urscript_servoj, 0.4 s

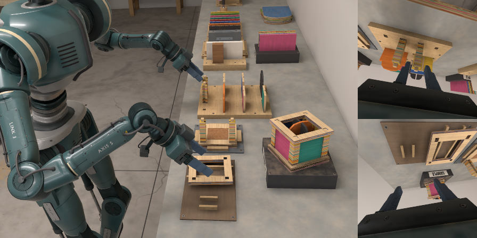R joints 30 38 -29 109 41 -71 14, 553 -197 131, 63 28 -73, -40 92 0, 82. L joints -28 49 15 131 27 -64 36, 399 397 90, 68 13 -72, -18 98 0, 36. Torso joints 485. Base. Camera 759 -1009 758, -27 82 -51, 96 27 -6
servoj([0.5254, 0.6652, -0.5017, 1.9028, 0.7096, -1.2382, 0.2375]) # right
rq_move(65) # right
servoj([-0.4805, 0.8605, 0.2701, 2.2898, 0.4703, -1.1100, 0.6298]) # left
rq_move(171) # left
set_torso([0.485])
set_base([0.000, 0.000, 0.0000])

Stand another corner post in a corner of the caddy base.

servoj([-0.3833, 0.8541, 0.1642, 2.1814, 0.4443, -1.0647, 0.6182]) # left
